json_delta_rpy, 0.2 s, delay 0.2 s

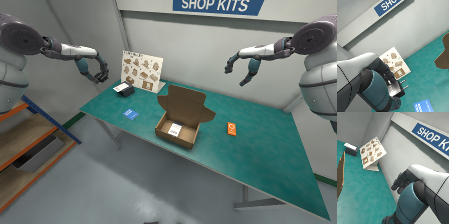R 680 -326 1171, 16 7 -98, 89 43 17, 76, tips 21 10 153, 29 106 154, 6 106 154. L 678 328 1173, 17 -7 -98, -89 43 -18, 35, tips 21 -28 153, 30 -83 155, 6 -84 154. Base. Head 0 48. Camera 187 0 1456, 67 0 -74, 0 -100 0

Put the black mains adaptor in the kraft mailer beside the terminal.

{"left": {"position": {"x": -11.4, "y": -43.8, "z": -12.4}, "rotation": {"roll": 0.4, "pitch": 0.7, "yaw": -3.5}, "grip": 0.17, "thumb": {"thumb_x": 1.1, "thumb_y": 0.5, "thumb_z": 0.6}, "middle": {"middle_x": 0.9, "middle_y": 1.3, "middle_z": -0.7}}, "base": {"forward": -0.1, "left": -0.4, "turn_left": 0.0}}
